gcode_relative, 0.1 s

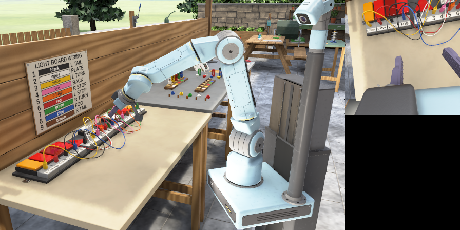R 586 -108 1065, 56 -37 -74, -53 -85 1, 72. Base. Camera 631 1047 1460, -23 -91 -33, -97 24 0

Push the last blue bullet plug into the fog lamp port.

G91 G1 X-0.5 Y0.2 Z0.5
